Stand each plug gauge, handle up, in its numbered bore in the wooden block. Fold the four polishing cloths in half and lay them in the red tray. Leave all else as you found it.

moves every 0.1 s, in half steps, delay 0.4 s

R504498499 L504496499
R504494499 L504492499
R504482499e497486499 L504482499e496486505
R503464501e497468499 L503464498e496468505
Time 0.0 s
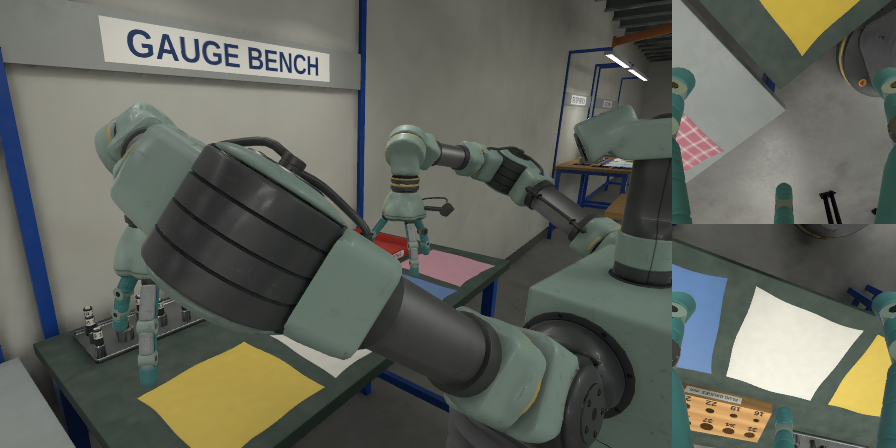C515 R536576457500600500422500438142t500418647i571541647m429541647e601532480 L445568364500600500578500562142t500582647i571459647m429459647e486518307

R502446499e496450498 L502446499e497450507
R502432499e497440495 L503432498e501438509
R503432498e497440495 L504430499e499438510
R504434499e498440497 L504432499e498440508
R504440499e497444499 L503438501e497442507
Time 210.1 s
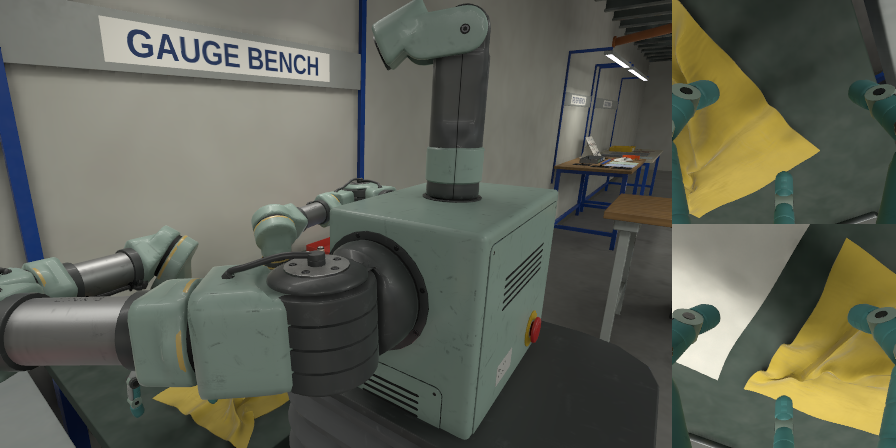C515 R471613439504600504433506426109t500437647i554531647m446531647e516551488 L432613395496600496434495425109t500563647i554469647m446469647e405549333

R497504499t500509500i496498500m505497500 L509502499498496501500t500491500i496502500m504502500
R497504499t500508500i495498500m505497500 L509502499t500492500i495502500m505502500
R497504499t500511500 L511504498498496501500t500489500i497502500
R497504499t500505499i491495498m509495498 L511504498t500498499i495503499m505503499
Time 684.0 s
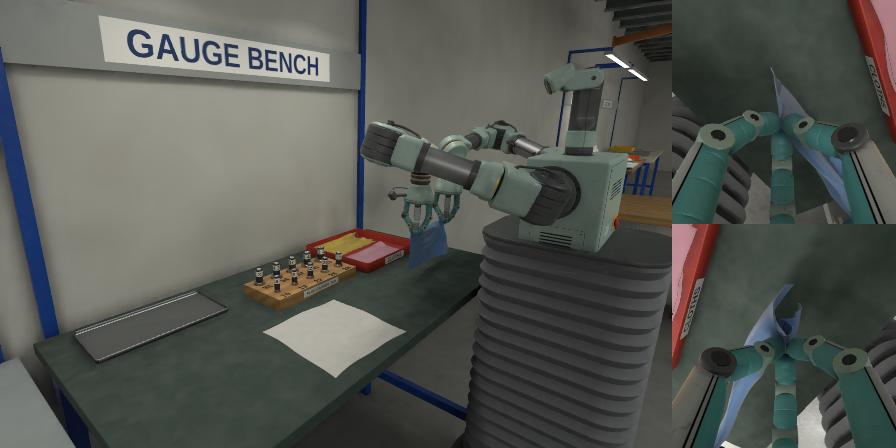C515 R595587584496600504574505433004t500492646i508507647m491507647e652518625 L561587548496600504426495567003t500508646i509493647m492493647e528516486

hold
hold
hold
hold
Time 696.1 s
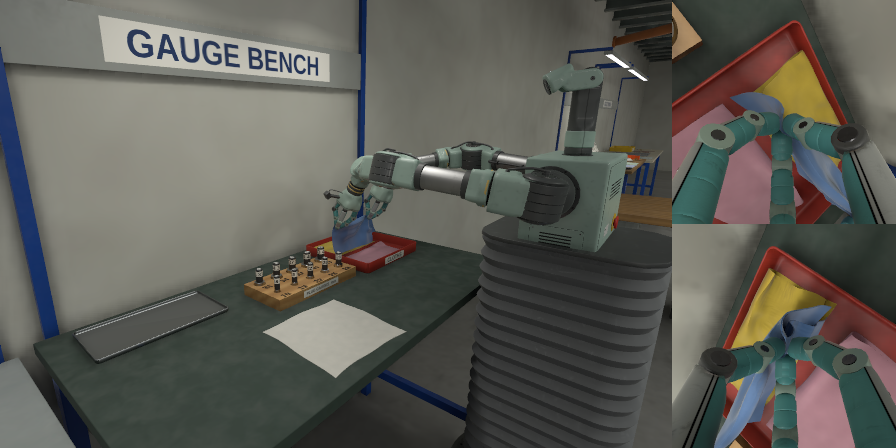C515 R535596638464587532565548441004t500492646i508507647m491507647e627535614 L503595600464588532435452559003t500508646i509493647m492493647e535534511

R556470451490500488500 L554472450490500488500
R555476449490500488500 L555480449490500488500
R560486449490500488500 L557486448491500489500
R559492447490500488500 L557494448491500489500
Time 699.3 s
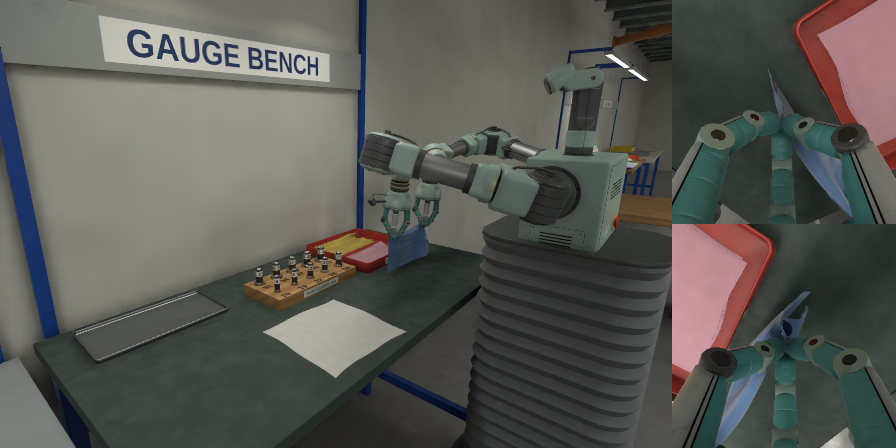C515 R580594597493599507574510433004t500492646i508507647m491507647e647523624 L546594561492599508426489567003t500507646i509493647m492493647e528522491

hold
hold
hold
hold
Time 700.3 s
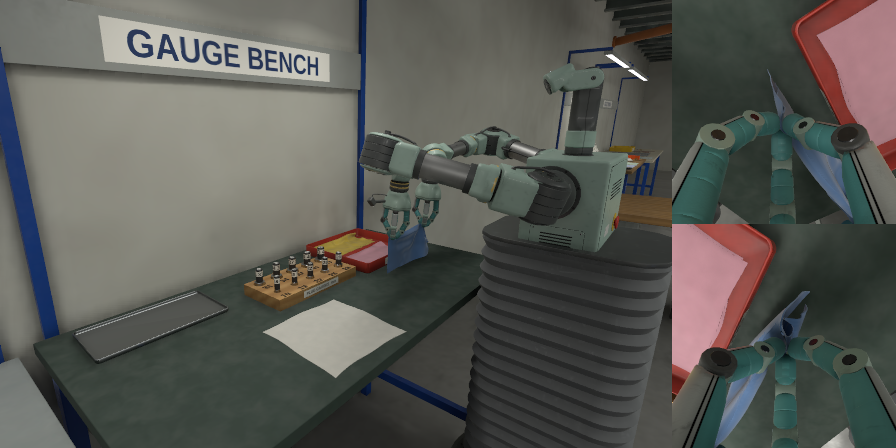C515 R580594598493599507574510433004t500492646i508507647m491507647e646523624 L546595561492599508426489567003t500507646i509493647m492493647e528522491

R468510528502500503500 L469510530501500502500
R469512530 L468510528502500503500
R471512529 L470512527
R471514529504500502500 L473514528502500503500
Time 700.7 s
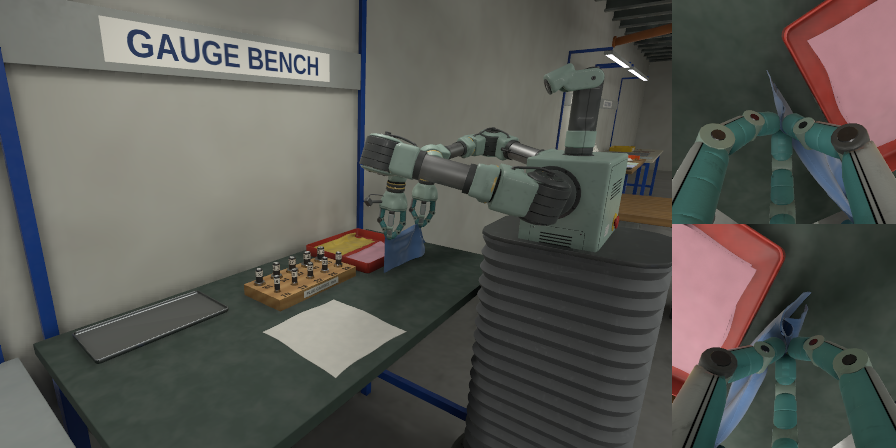C515 R576595601492599507574511433004t500492646i508507647m491507647e646524624 L543596564492599508426489567003t500507646i509493647m492493647e528523493

R470514527 L473516528502500503500
R470518527504500502500 L472516526
R472518526502500503500 L470518527504500502500
R472520526502500503500 L472518526504500502500
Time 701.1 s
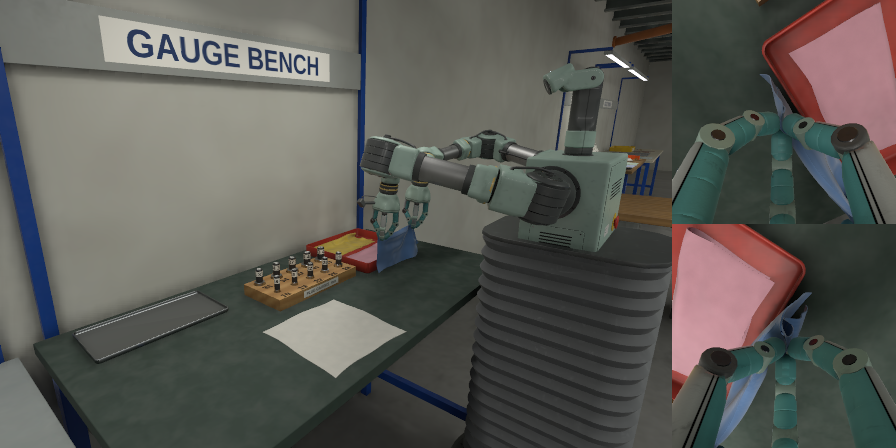C515 R572598605491599508574512434004t500492646i508507647m491507647e643526623 L538597568491599508426488567003t500507646i509493647m492493647e529525496

R473518525503500505500 L472520526505500504500
R473518525 L473518525503500505500
R475518524503500505500 L474518522503500505500
R477518523 L477518523
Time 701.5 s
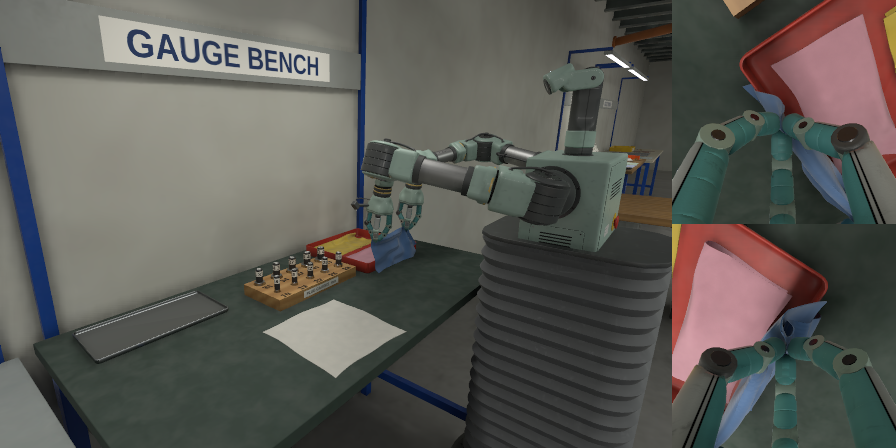C515 R566601610490599510574514434004t500492646i508507647m491507647e640529622 L533601574490599510427486566003t500507646i509493647m492493647e530528499

R478518522505500504500 L477518520503500505500
R477518520 L477518520
R477518520505500504500 L479518519505500504500
R477518520 L477518520
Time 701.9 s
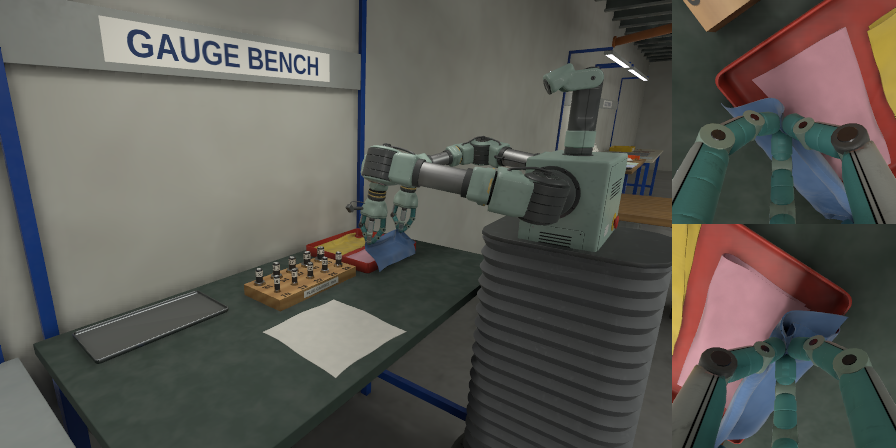C515 R562604614488599511573516434004t500492646i508507647m491507647e637532621 L529604577488599511427484566003t500507646i509493647m492493647e531531502

R478518522503500505500 L478518522505500504500
R479518519503500505500 L479516519503500505500
R480516518503500505500 L480518518503500505500
R482516517503500505500 L482516517503500505500
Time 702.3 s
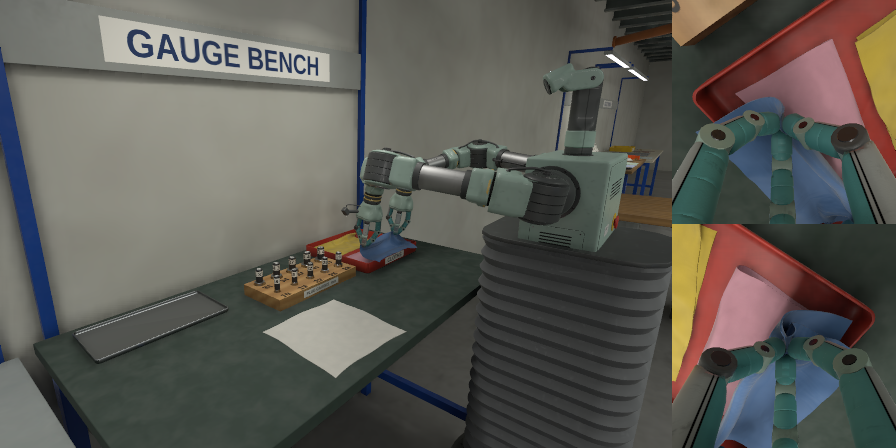C515 R557608618486598513573519434004t500492646i508507647m491507647e635535619 L524608581486598513427481566003t500508646i509493647m492493647e531534504

R482514517505500504500 L482514517505500504500
R482516517505500504500 L484514515505500504500
R482514517505500504500 L482514517505500504500
R484514515503500505500 L484514515503500505500
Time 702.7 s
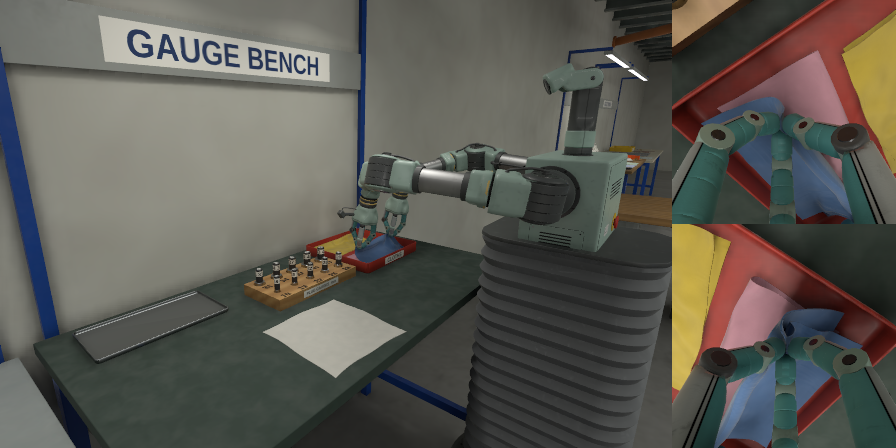C515 R553611622484598514573521435004t500492646i508507647m491507647e632538618 L520611585484598515428478566003t500508646i509493647m492493647e532537507

R485514514503500505500 L483514514
R485514514 L487512513502500503500
R487512513 L486512512502500503500
R488510510502500503500 L488510510
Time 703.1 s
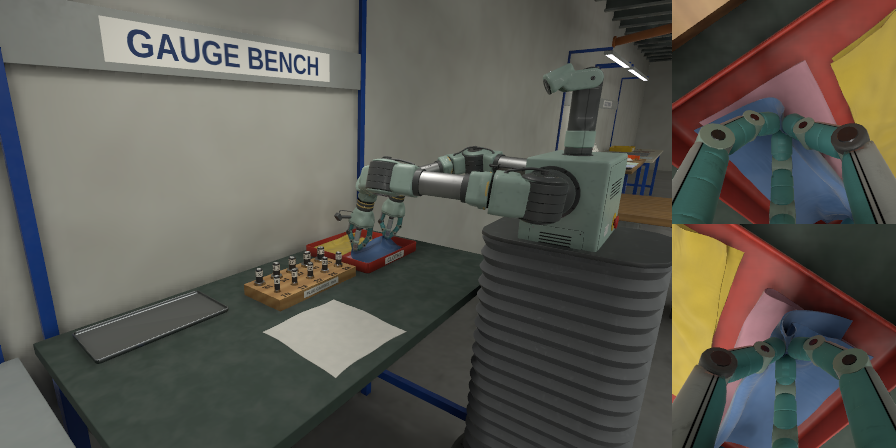C515 R550614625482597517572524435004t500492646i508507647m491507647e630540617 L517614588482597517428475565003t500508646i509493647m492493647e533540509

R489508509 L488510510
R489508509 L489508509501500502500
R491508508 L491508508
R494504506 L496504505503500501500
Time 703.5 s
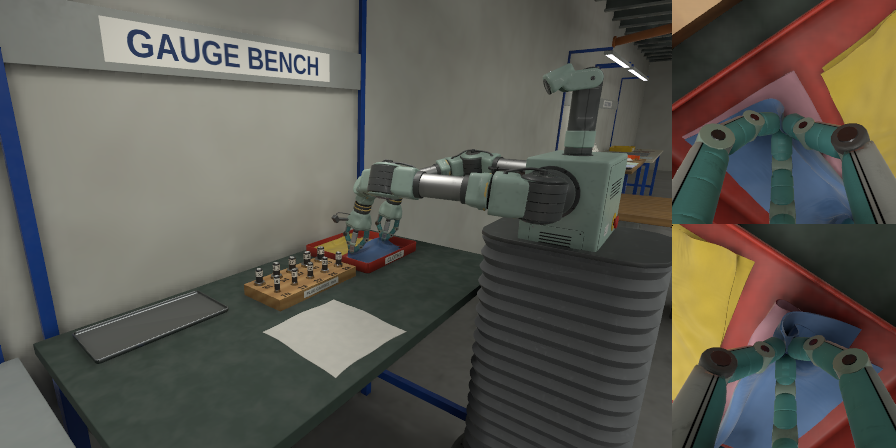C515 R547616627480596518572526435004t500492646i508507647m491507647e629543616 L514616590480596518429474565003t500508646i509493647m492493647e534542511

hold
L502498499
hold
hold
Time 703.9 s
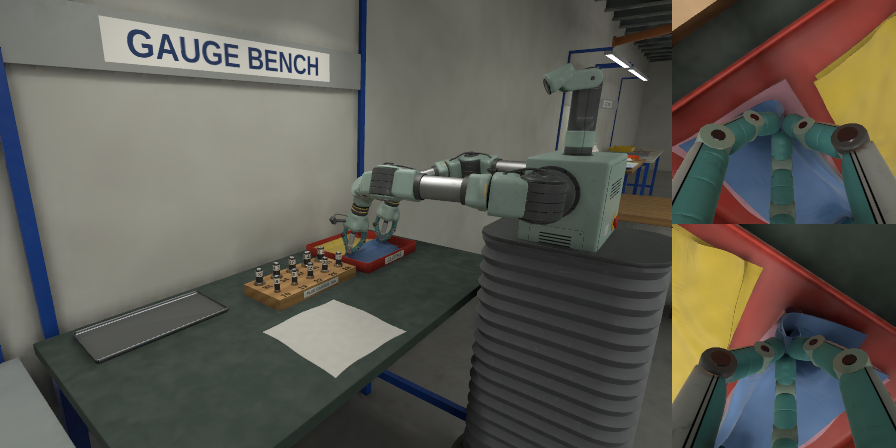C515 R545618629479596518571527436004t500492646i508507647m491507647e627545614 L512618592480596518429473565003t500508646i509493647m492493647e536544513

R505490497503500501500 L502488496
R506480494 L504480495501500502500
R507466493 L506464491
R509454492502500503500 L508454490502500503500
R511448491 L509448489502500503500
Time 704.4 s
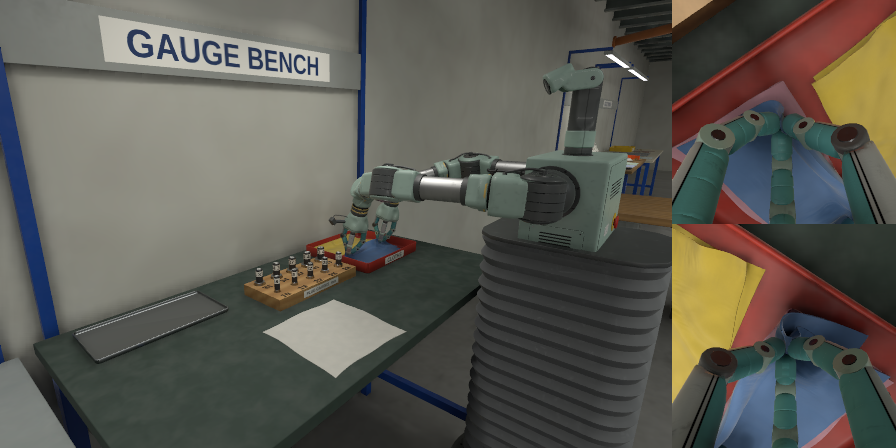C515 R545618629479596518571527436004t500492646i508507647m491507647e626546614 L512618593480596519429472564003t500508646i509493647m492493647e536545513

R511444491502500503500 L509444489502500503500
R509444492502500503500 L508444490502500503500
R506444494502500503500 L504444492502500503500
R502444499505500504500 L502446499503500505500
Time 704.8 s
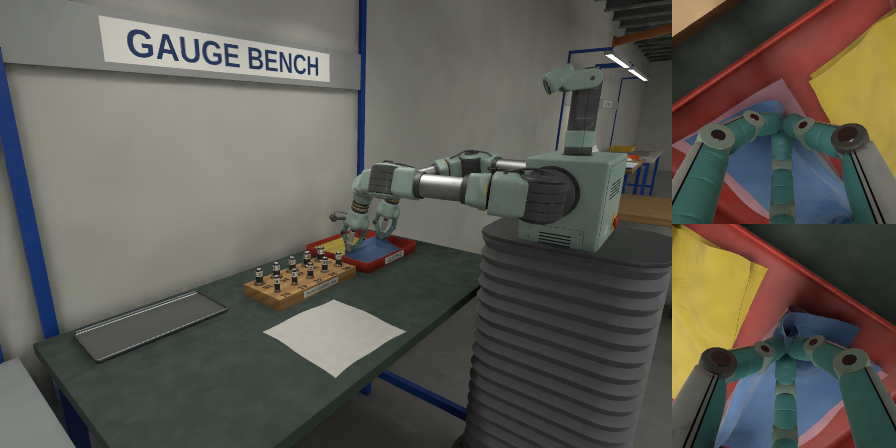C515 R545615629479596519571529436004t500492646i508507647m491507647e627543615 L512615592479596520429471564003t500508646i509493647m492493647e535542512

R497446502506500506500 L497444502506500506500
R494446506506500506500 L493446507506500506500
R491448508504500507500 L491446508506500506500
R488448510505500508500 L488448510506500506500
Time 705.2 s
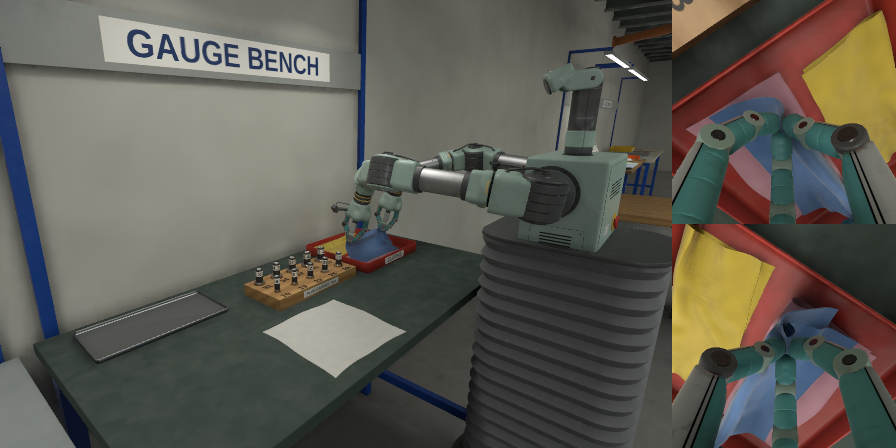C515 R546607628477595520571531436004t500492646i508507647m491507647e630537616 L513607591477595521429469564003t500508646i509493647m492493647e534536509

R485452514507500507500 L485452514507500507500
R480460518507500507500 L480460518508500509500
R475470521507500507500 L478472522507500510500
R472482523508500509500 L472484523507500510500
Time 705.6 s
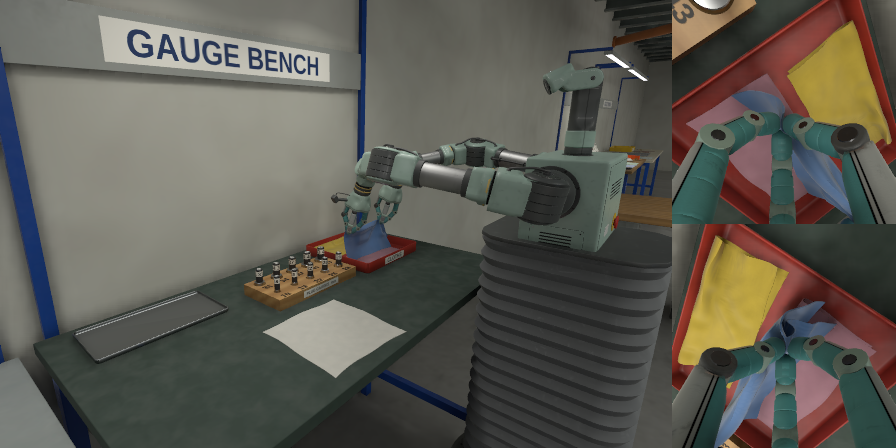C515 R545598629474594523570535438004t500492646i508507647m491507647e631532616 L512598592474594524431465563003t500508646i509493647m492493647e534531508

R472492526508500509500 L472492526508500509500
R472496526508500509500 L470496527508500509500
R473498528508500509500 L470498527508498509500
R473500525508500509500 L473500525508500509500
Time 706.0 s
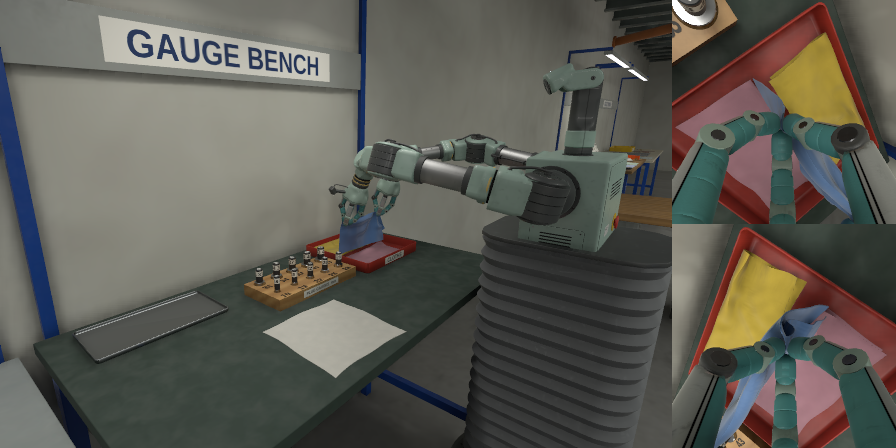C515 R542591632470592527568540439004t500492646i508507647m491507647e630530615 L509591595470592527432460561003t500508646i509493647m492493647e535529508

R477504523508500509500 L475504521507500507500
R480512518 L480512518506500506500
R487520513 L486520512
R496526505 L498526504
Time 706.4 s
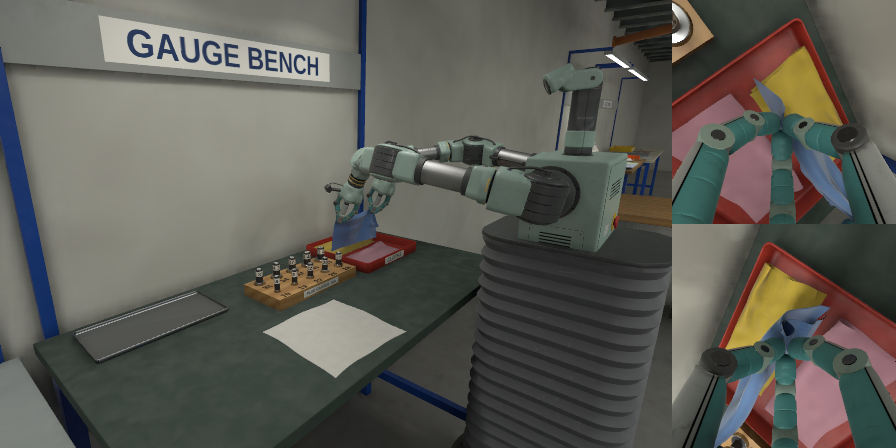C515 R537591636467589530567545440004t500492646i508507647m491507647e627531613 L504591599467589531434455560003t500508646i509493647m492493647e536531512

R507528496 L507526496501500502500
R518526483 L516524485
R526520478 L523520477
R530514473 L530516473
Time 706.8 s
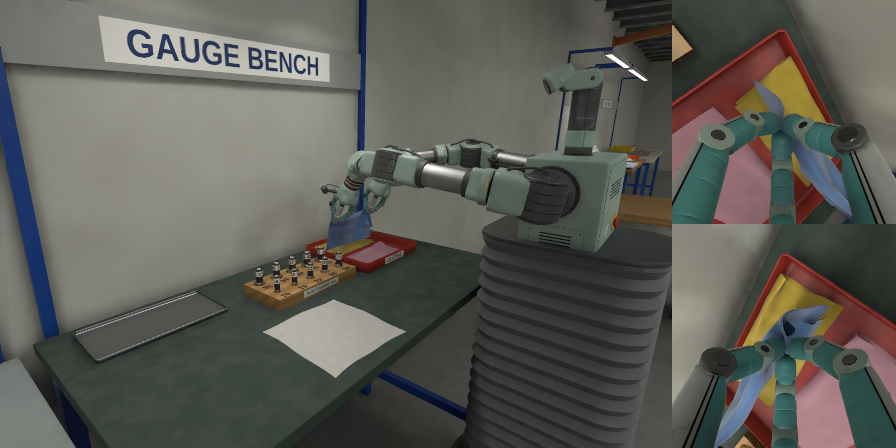C515 R533592640463587533565550442004t500492646i508507647m491507647e625534612 L499592603463587534435450558003t500508646i509493647m492493647e537534514

R532510472 L532512469
R532508469 L535510470
R533508471 L532508469
R533510471 L533510471
